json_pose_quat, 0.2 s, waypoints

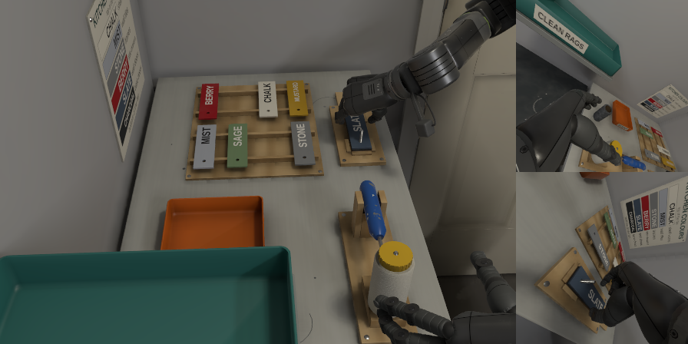R 285 -446 38, -19 -51 -84, 93 -36 0, 30, tips 15 15 125, 15 78 125, 6 43 73, -10 41 64, -22 40 58. L 510 78 233, -6 -94 -33, -98 -1 19, 96, tips 15 12 123, 21 -106 124, 4 -106 125, -13 -107 122, -28 -104 102. Base. Camera 809 358 721, -27 -71 -66, -93 38 -3
{"right": {"position": [0.285, -0.446, 0.038], "rotation": [0.162, 0.789, 0.544, -0.235], "gripper": 0.030, "thumb": [0.015, 0.015, 0.125], "index": [0.015, 0.078, 0.125], "middle": [0.006, 0.043, 0.073], "ring": [-0.010, 0.041, 0.064], "little": [-0.022, 0.040, 0.058]}, "left": {"position": [0.510, 0.078, 0.233], "rotation": [0.459, 0.617, -0.536, 0.350], "gripper": 0.096, "thumb": [0.015, 0.012, 0.123], "index": [0.021, -0.106, 0.124], "middle": [0.004, -0.106, 0.125], "ring": [-0.013, -0.107, 0.122], "little": [-0.028, -0.104, 0.102]}, "base": [0.000, 0.000, 0.000]}

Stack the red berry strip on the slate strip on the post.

{"right": {"position": [0.316, -0.476, 0.050], "rotation": [0.162, 0.789, 0.544, -0.236], "gripper": 0.031, "middle": [0.006, 0.043, 0.074], "ring": [-0.010, 0.041, 0.066], "little": [-0.021, 0.040, 0.059]}, "left": {"rotation": [0.460, 0.616, -0.535, 0.350]}}
